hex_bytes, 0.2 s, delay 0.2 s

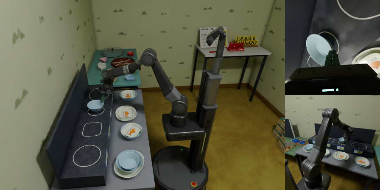R -336 895 1316, -34 88 -33, 63 48 61, 2. Base. Camera 1055, -1 54 84, 100 1 0

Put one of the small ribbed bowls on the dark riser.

8018228317F77F8803FFF800800800
